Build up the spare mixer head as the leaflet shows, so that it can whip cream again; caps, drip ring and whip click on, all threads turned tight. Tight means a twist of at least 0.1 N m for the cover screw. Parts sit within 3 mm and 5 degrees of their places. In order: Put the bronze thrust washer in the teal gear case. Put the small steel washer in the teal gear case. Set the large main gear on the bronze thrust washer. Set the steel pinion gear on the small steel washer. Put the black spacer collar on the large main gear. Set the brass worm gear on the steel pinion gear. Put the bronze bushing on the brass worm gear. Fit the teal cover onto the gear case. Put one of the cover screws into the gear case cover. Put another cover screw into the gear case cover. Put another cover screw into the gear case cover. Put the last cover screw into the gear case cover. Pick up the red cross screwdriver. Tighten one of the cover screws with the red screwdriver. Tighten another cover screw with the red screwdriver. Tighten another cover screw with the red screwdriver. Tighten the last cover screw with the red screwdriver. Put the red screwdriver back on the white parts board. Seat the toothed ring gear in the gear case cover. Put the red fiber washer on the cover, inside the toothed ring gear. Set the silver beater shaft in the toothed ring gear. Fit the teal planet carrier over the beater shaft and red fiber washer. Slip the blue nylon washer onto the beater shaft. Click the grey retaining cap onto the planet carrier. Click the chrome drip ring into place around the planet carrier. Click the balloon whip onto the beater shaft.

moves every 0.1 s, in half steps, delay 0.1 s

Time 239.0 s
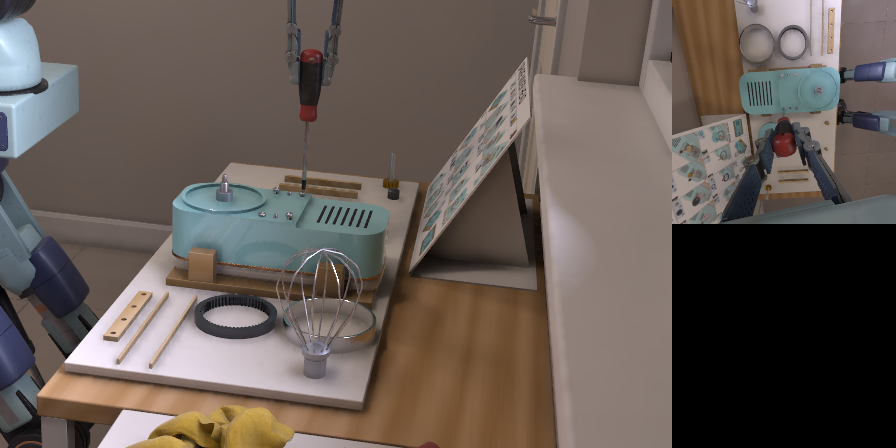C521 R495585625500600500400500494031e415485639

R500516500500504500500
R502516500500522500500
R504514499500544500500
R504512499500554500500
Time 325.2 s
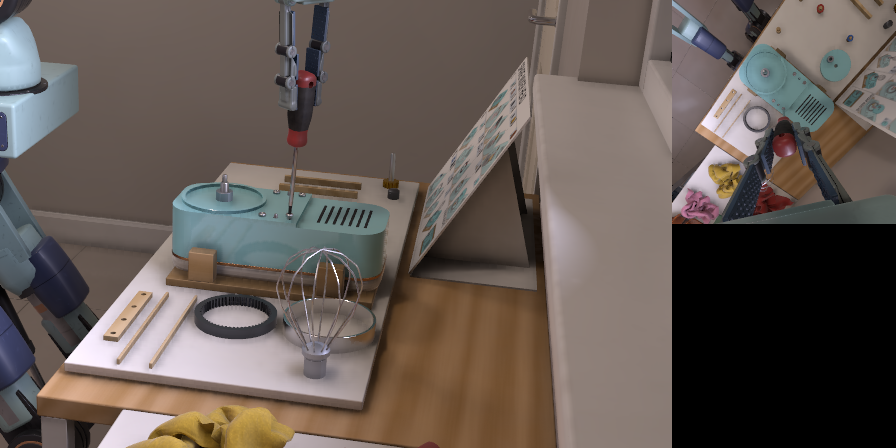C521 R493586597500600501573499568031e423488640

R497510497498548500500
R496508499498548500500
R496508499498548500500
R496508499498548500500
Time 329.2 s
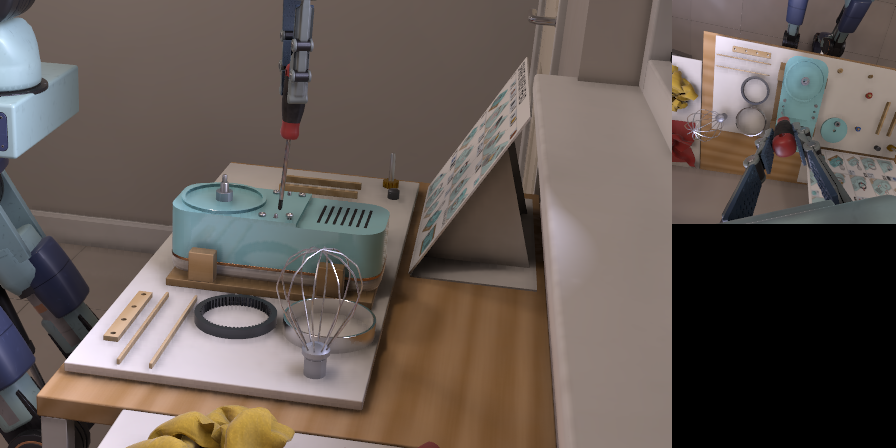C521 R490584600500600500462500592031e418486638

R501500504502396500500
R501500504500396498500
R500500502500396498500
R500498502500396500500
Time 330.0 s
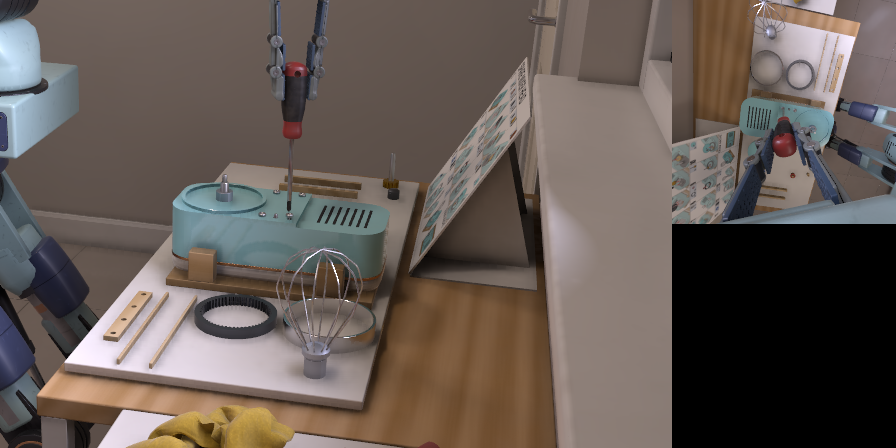C521 R491584601500600500408500461031e415485632

R500500500500480500500
hold
hold
hold
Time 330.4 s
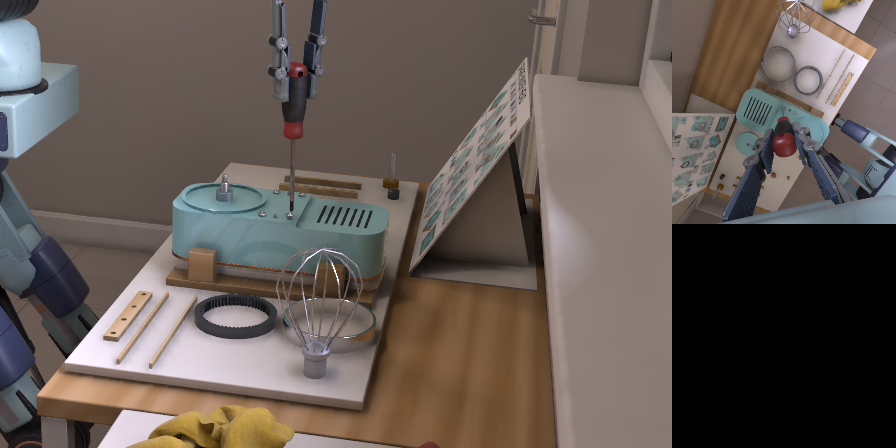C521 R491584601500600500416500446031e415485631

R498504500
R496510501
R496514499
R500516500500504500500
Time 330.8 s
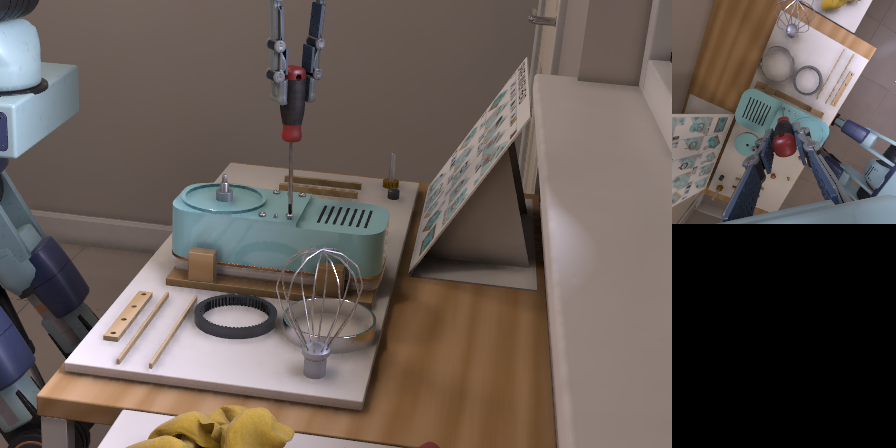C521 R490586601500600500416500446031e415485631

R502514502500518500500
R504512501500534500500
R504510501502542500500
R506508499502544500500
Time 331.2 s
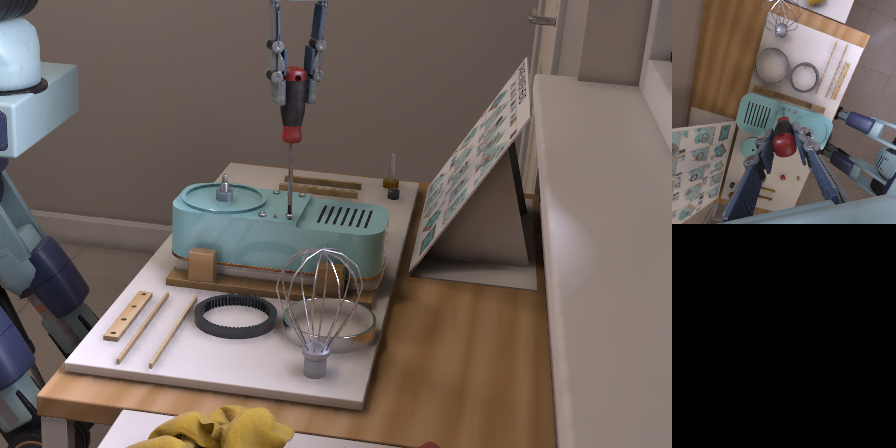C521 R491586602500600499408500461031e415485631

R506508501500544500500
R506508501500544500500
R504508499500544500500
R504508499500544500500
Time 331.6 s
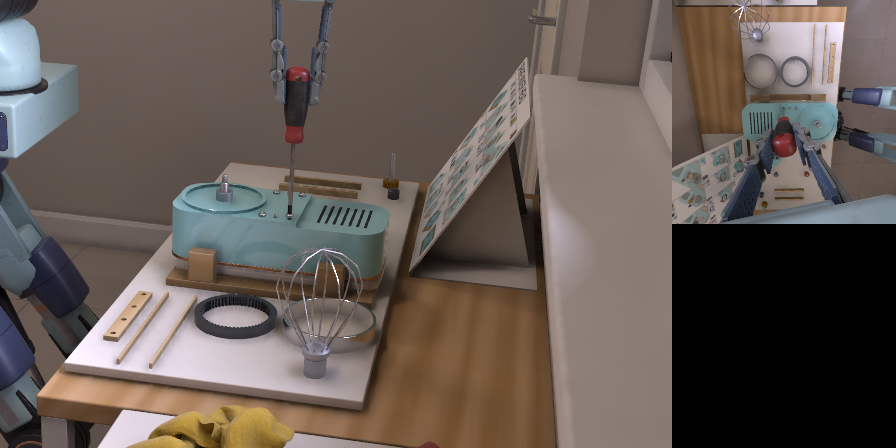C521 R492586602500600500400500493031e417486632

R503508497500544500500
R503508497500544500500
R503508497500544500500
R503508497500546500500
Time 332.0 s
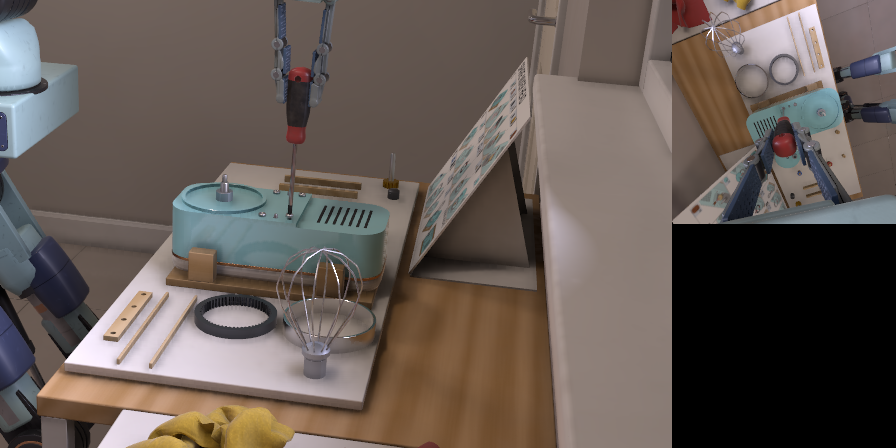C521 R492586601500600500403500526031e418486633

R503508497498544500500
R503508497498544500500
R503508495500544500500
R503508495500544500500
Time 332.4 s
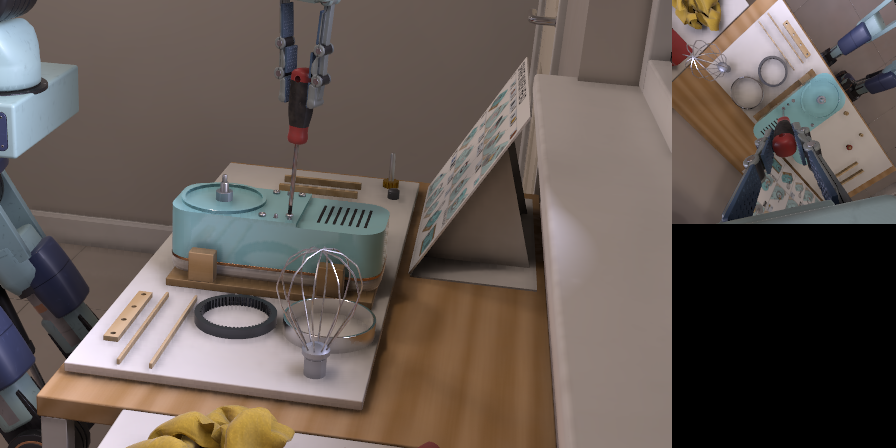C521 R493586601500600500417500556031e419487634

R501508496498544500500
R502508498498544500500
R501508496498544500500
R501508496498544500500
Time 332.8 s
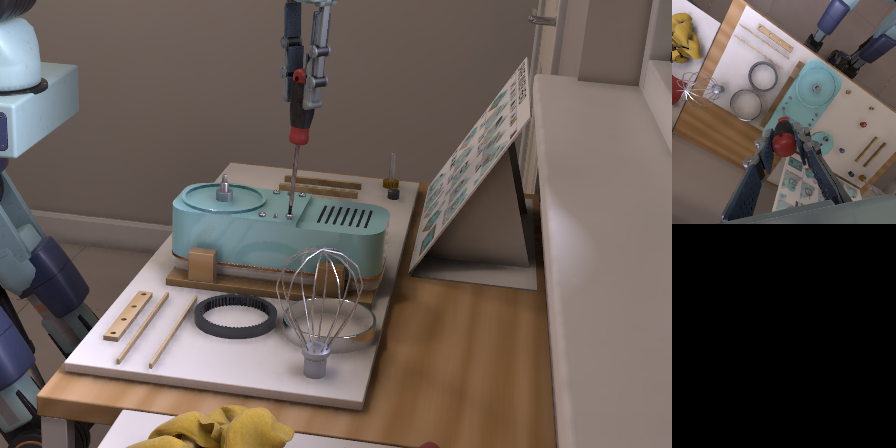C521 R494586600500600501440500580031e420487635

R501508494498544500500
R501508494498544500500
R501510494498544500500
R501508496498544500500
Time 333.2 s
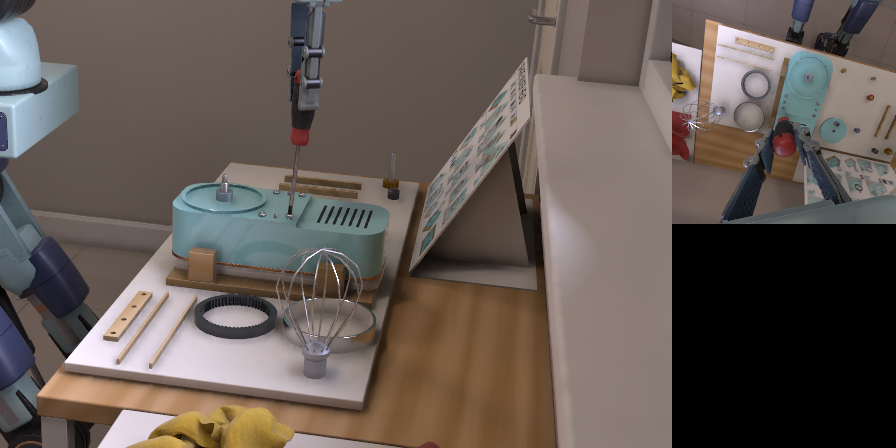C521 R494586600500600501469499595031e421487636

R501508494498544500500
R499508494498544500500
R499508494498546500500
R499508496498544500500
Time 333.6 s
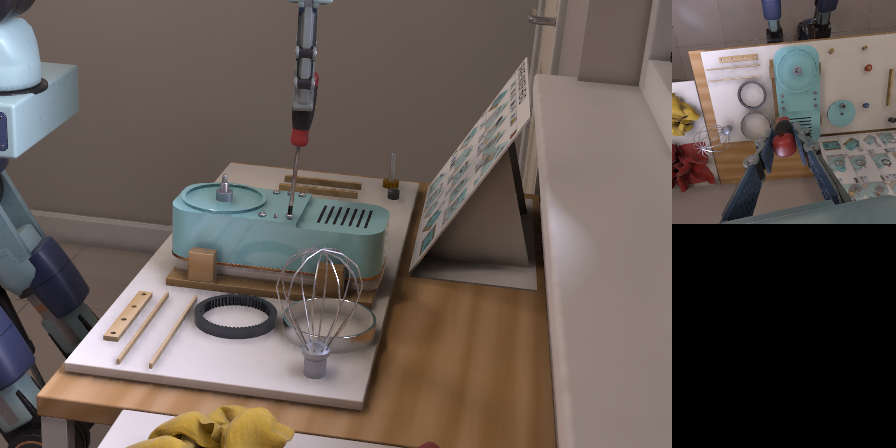C521 R494586599501600501502499600031e421488637

R499510496498544500500
R499508496498544500500
R499508494498544500500
R499508494498544502500
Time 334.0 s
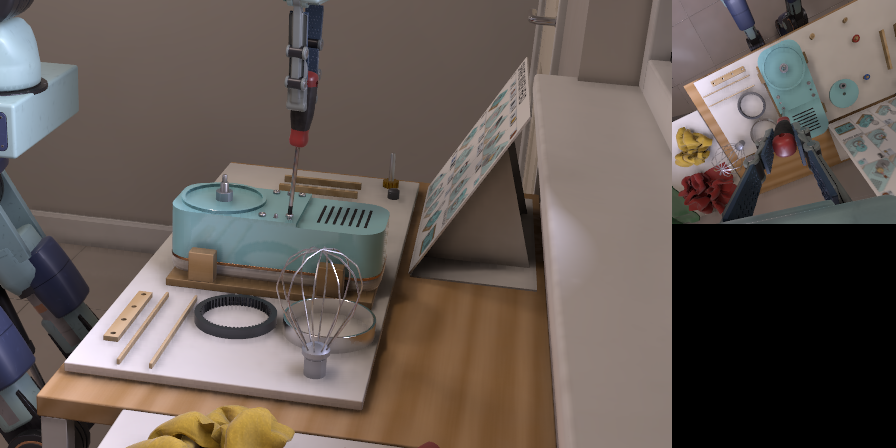C521 R493586598501600500534499594031e422488638

R497510495498544500500
R497508497498544500500
R497508497498544500500
R497508497498544502500
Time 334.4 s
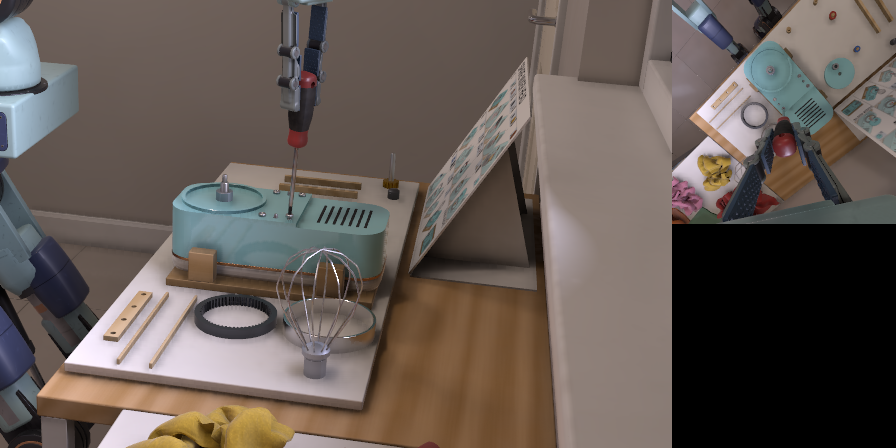C521 R493586597501600501563499578031e422488639

R497508497498544500500
R495510497498544500500
R495508497498544500500
R498508498498544502500
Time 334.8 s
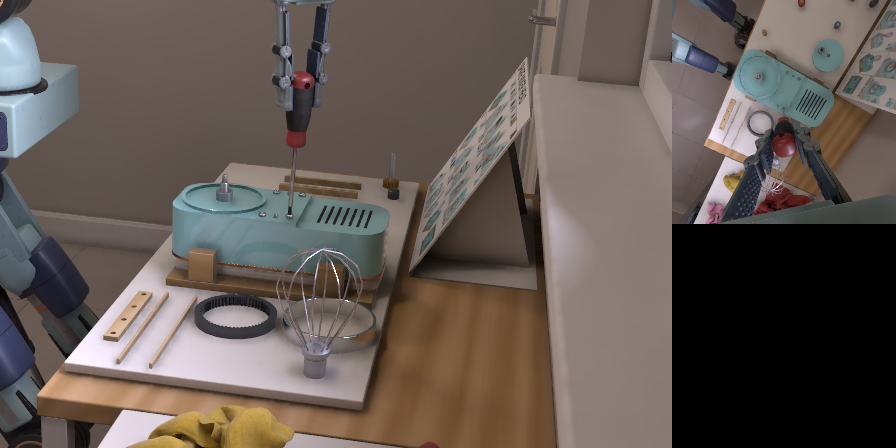C521 R492586597501600501584499554031e423488640

R498508498498546502500
R496510499498544500500
R496510499498544500500
R496508499498544500500
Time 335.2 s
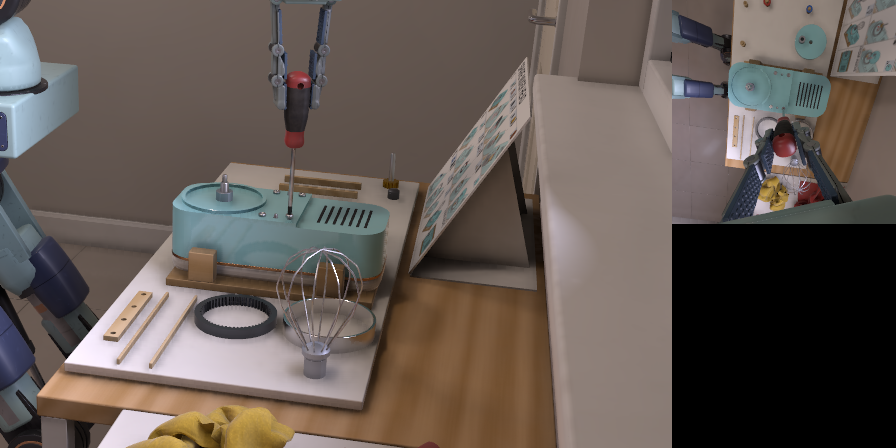C521 R491586597501600500597499523031e423488642

R498508498498544502500
R496508501498544500500
R496508501498544500500
R496508501498544500500
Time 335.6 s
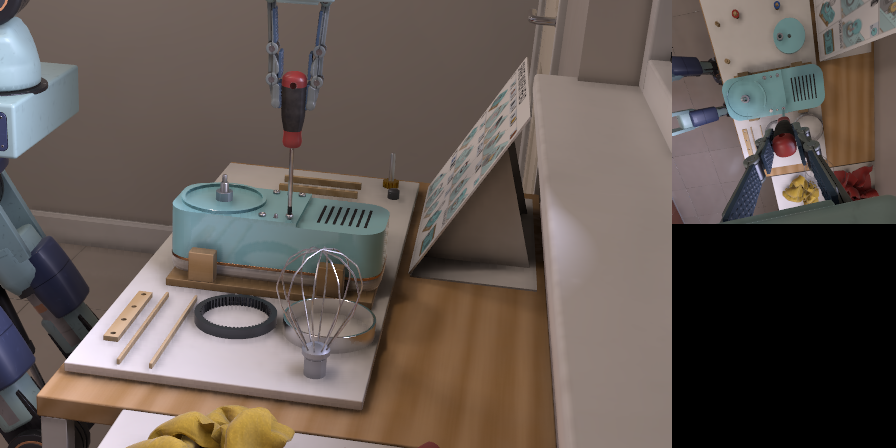C521 R491586597501600500600499490031e423488643

R498508500498544502500
R498508500498544502500
R496508501498544500500
R496508501500546500500
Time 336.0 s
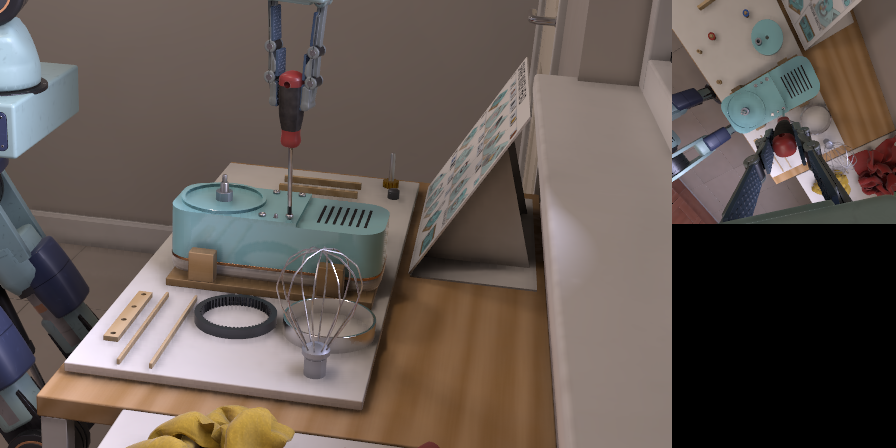C521 R490586597500600500591500458031e424489645

R498508500498544500500
R498508502498544500500
R498508502498544500500
R498508502498542500500
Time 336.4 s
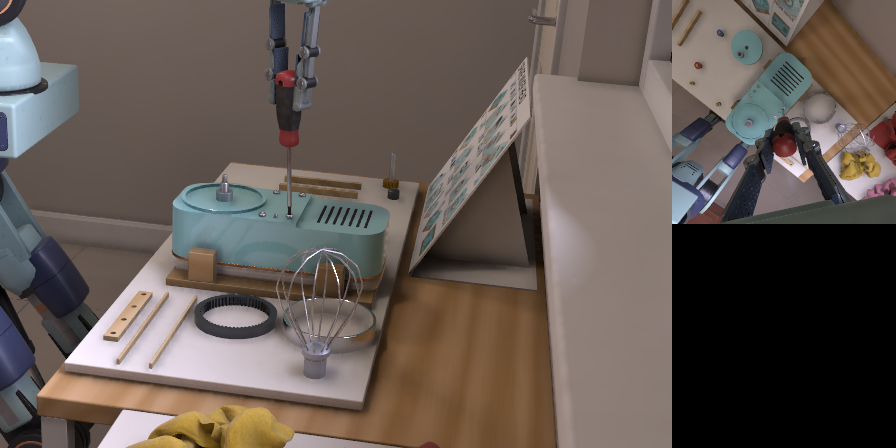C521 R489586598500600500572500431031e424489647

R500506502498526500500
hold
hold
hold
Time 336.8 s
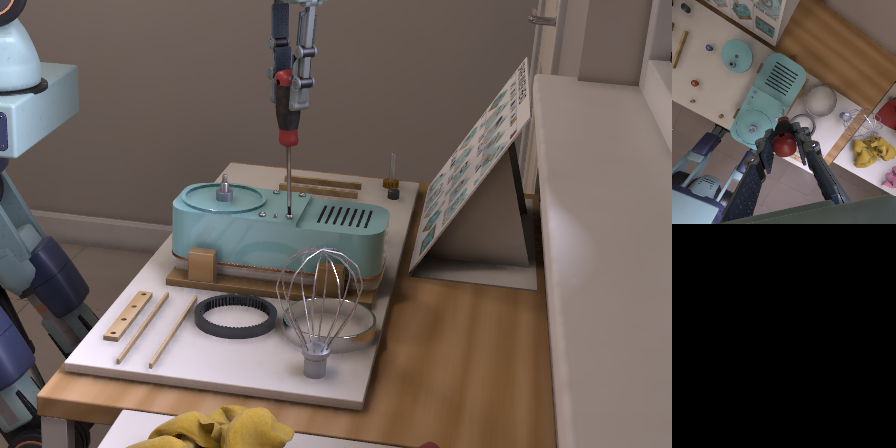C521 R489586598500600500561500421031e424489649

R502496498
R502486498500494500500
R500486500500456500500
R500494502500416500500
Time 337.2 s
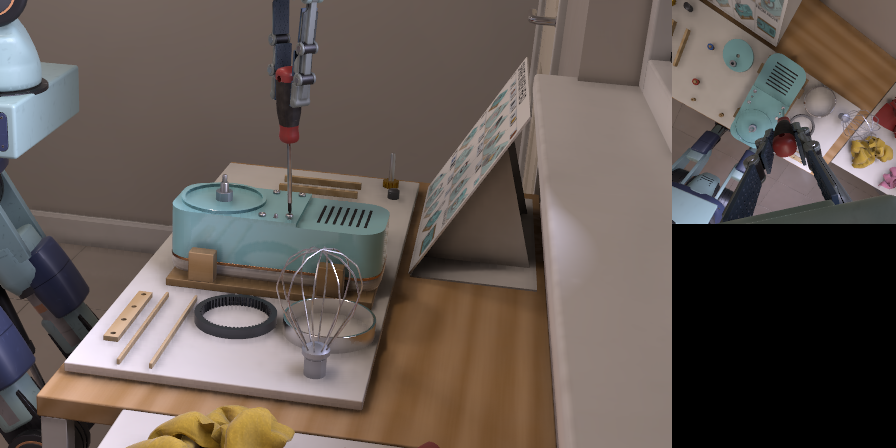C521 R489584598500600500566500425031e424489649

R500500502500400500500
R500500502502398500500
R501500504502398500500
R501500504502396500500
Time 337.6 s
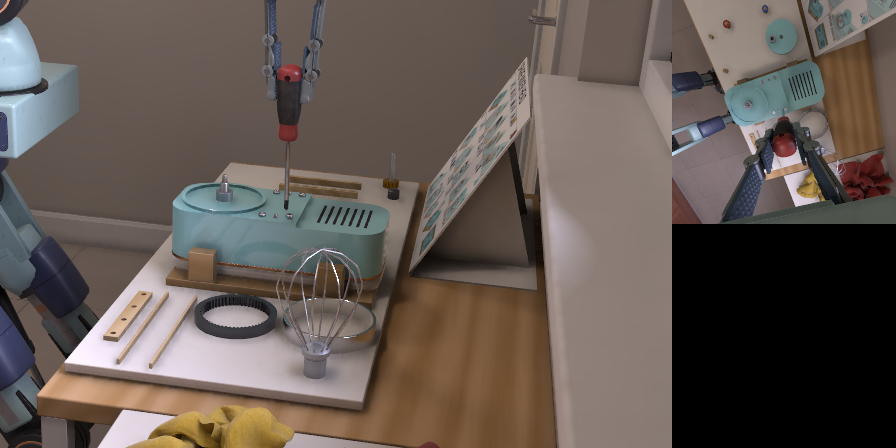C521 R489584599500600500599500490031e421487645

R501500504500396500500
R500500502500396500500
R501500504502396500500
R500500502502396500500
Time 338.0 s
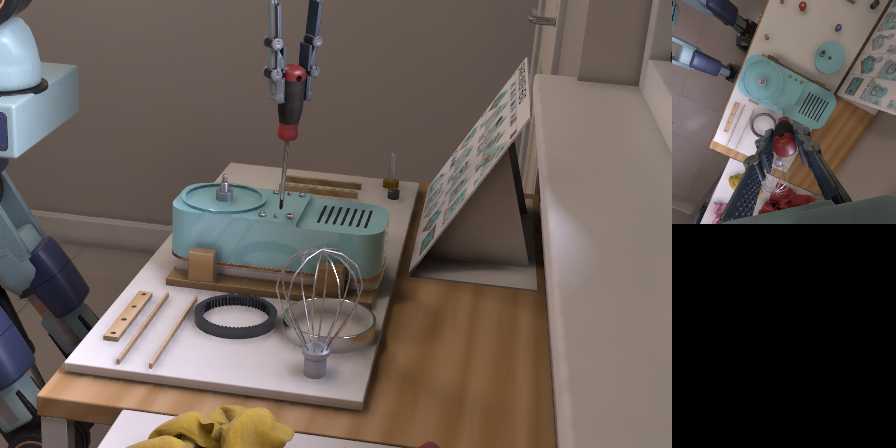C521 R490584599500600500577500564031e419486641

R500500502500396500500
R501500504500396500500
R501500504502396500500e497500495
R500500502502398500500
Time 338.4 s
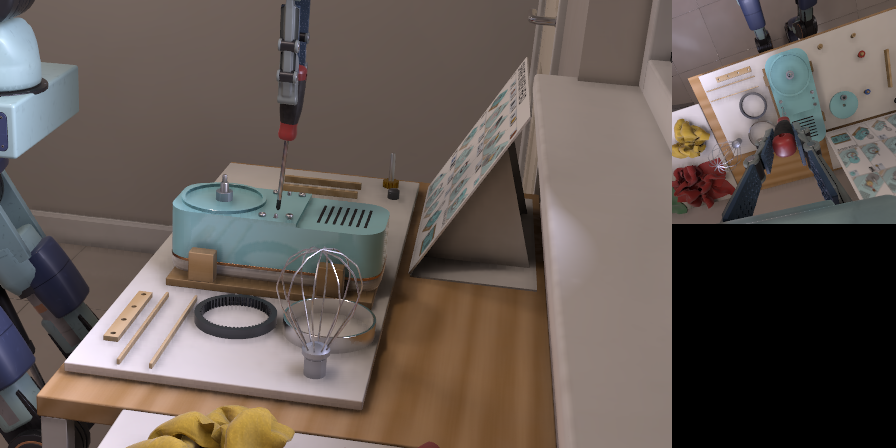C521 R490584600500600500509500600031e417486638

R501500504500396500500
R500498502500394500500
R501498504502396500500
R503500503502396498500
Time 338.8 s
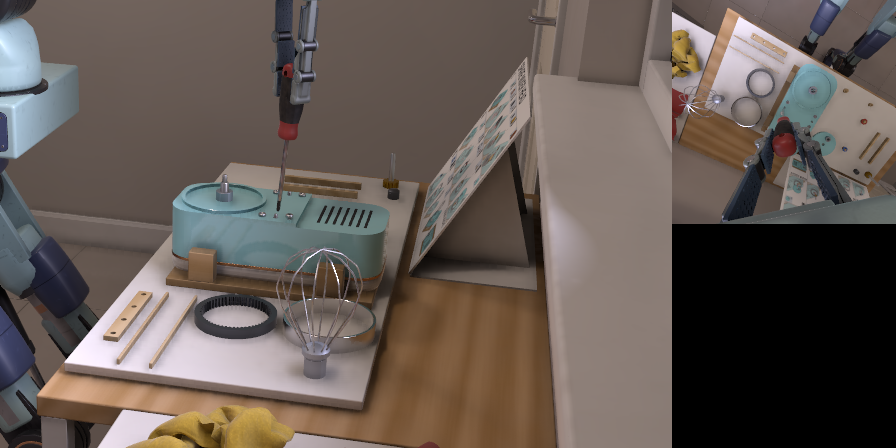C521 R490584600500600500435500576031e417486636

R500500502500398498500
R500500502500396500500
R501500504502396500500
R500500502502398500500
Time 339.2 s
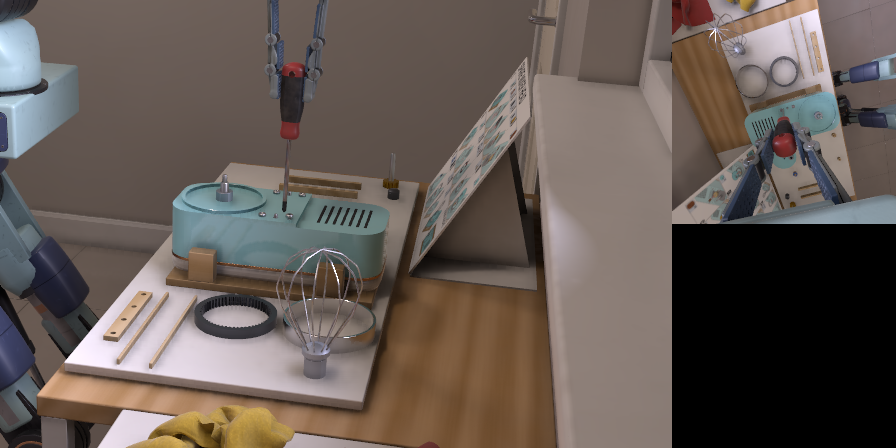C521 R490584601500600500400500508031e415485633

R500498502502396498500
R501498504500404498500
R500500502500440500500
hold
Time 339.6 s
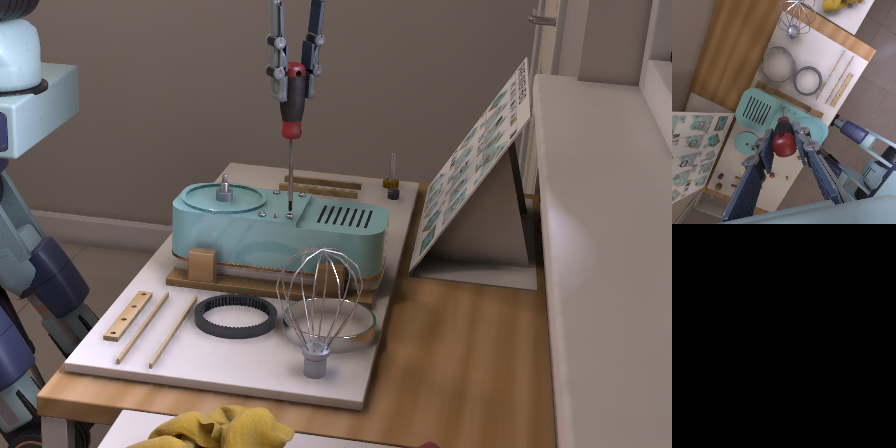C521 R490584602500600500420500440031e414485631

hold
R500500500500500500500
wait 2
R498504500
R498510498
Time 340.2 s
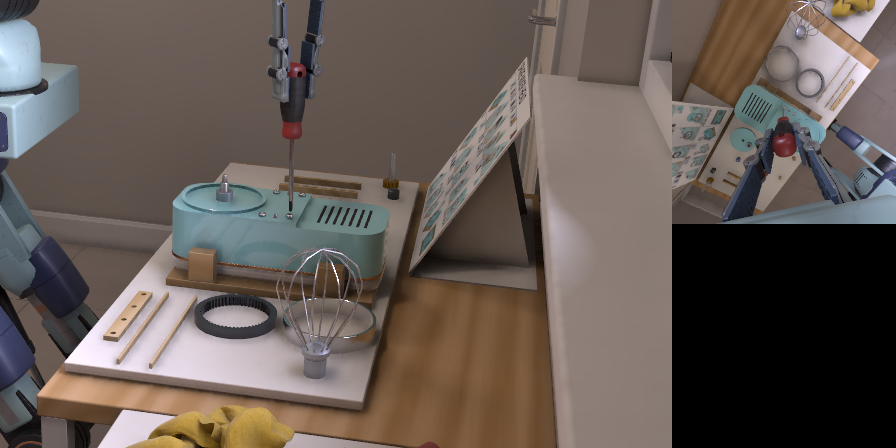C521 R490584602500600500423500437031e414485630

R498516498
R498518500500504500500
R500516502500518500500
R504514501500534500500
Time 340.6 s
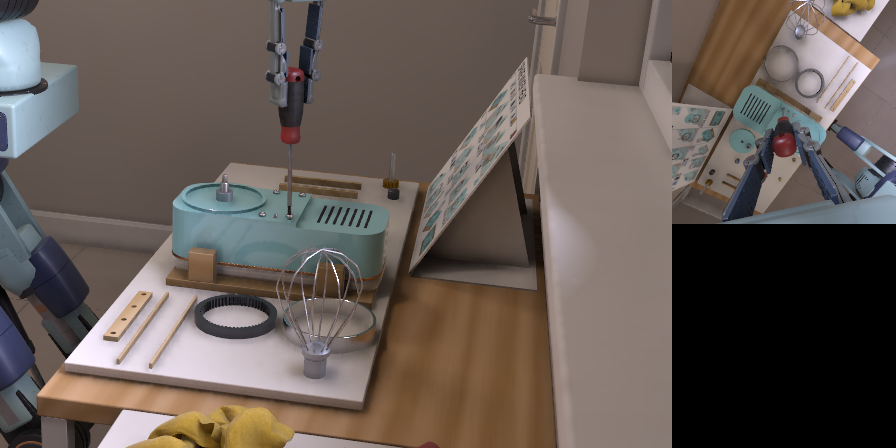C521 R490586601500600499422500438031e414485630

R504512501502542500500
R504510501500544500500
R506510501500544500500
R506508499500544500500
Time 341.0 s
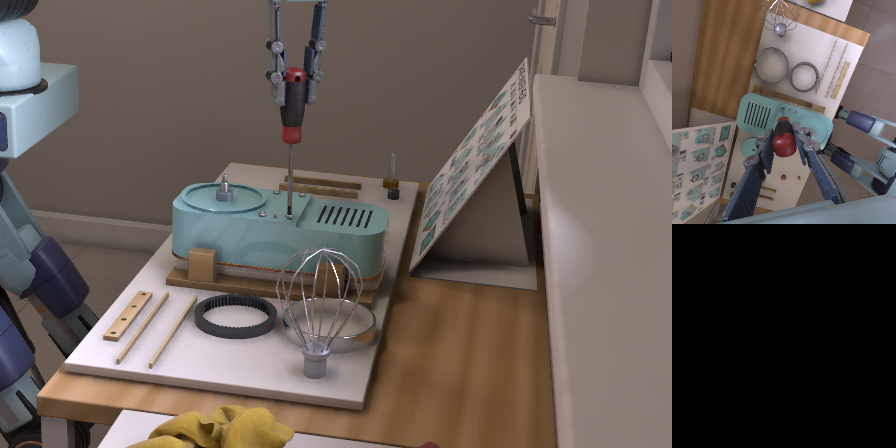C521 R491586602500600500407500462031e415486631

R504508499500542500500
R504508499500542500500
R504508499500544500500
R506508499500544500500
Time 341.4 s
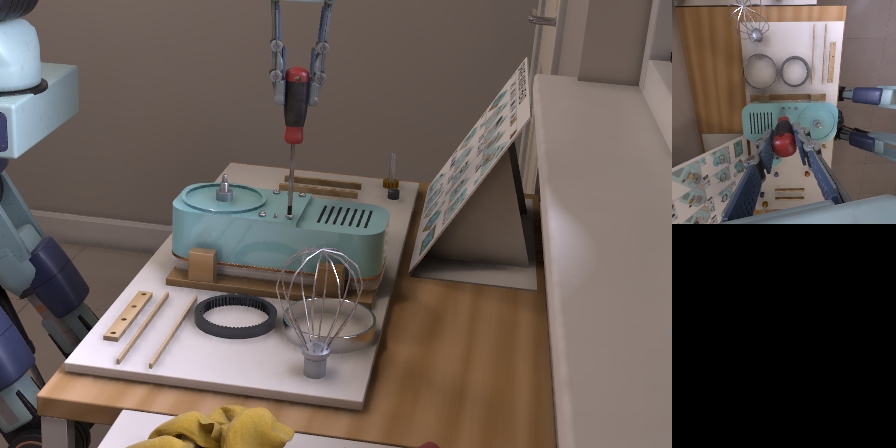C521 R492586602500600500400500494031e416486632

R504508499500544500500
R503508497500544500500
R503508497498544500500
R503508497498544500500
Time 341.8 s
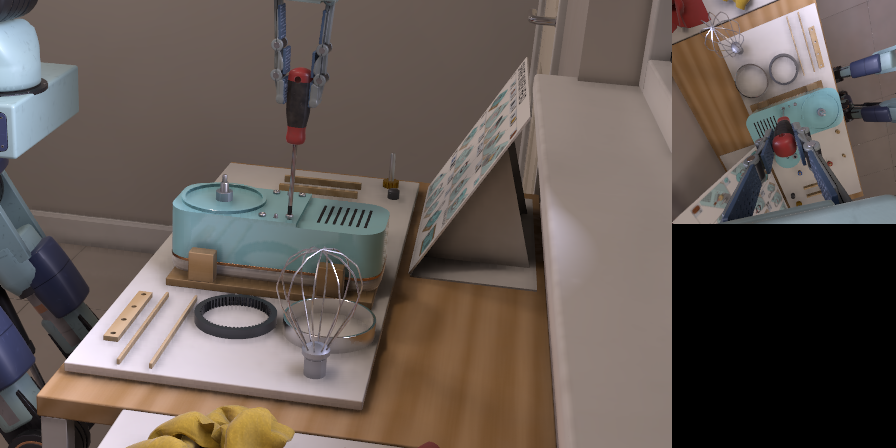C521 R492586601500600501404500526031e418487633

R503508497498544500500
R503508495500544500500
R503508495498544500500
R501508496498544500500
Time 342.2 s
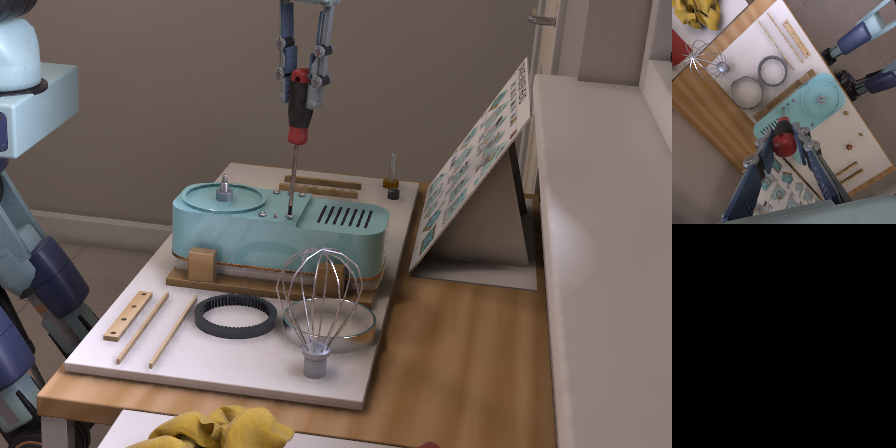C521 R493586601500600501417499556031e419487633

R501508496498542500500
R501510496498544500500
R501510496498544500500
R501510496498544500500
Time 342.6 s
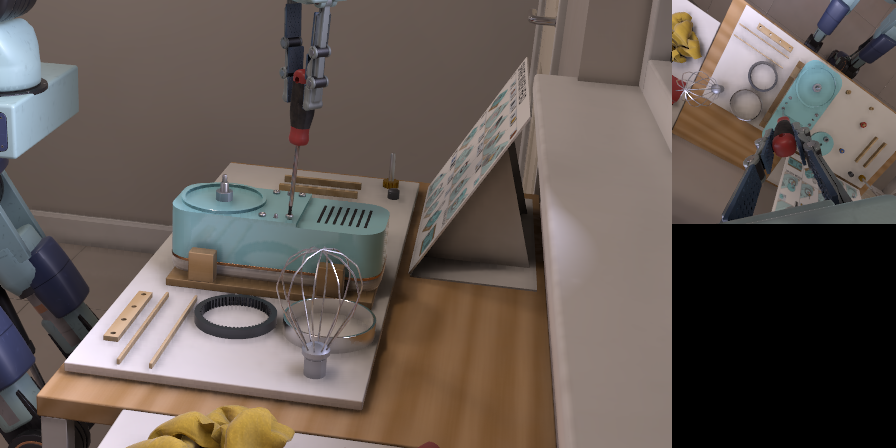C521 R494586600500600501440499580031e420487634

R501508494498544500500
R501508494498544500500
R501508494498544500500
R501510494498544500500
